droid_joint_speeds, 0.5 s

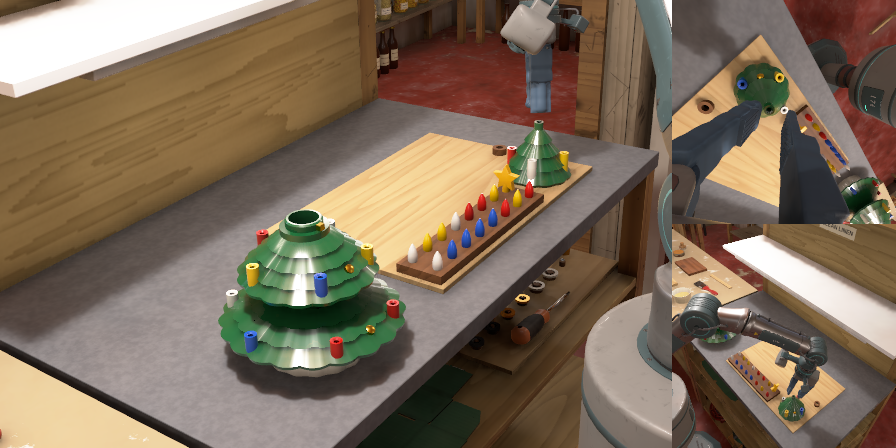R joints 29 39 75 2 81 -80, 545 -278 141, -20 16 -97, -74 63 26, 29. Torso joints 163. Camera -447 891 690, 72 -53 -45, -61 -79 -6

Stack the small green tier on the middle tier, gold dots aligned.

[0.00, 0.08, 0.03, 0.00, -0.11, -0.01, 0.68, 0.000]
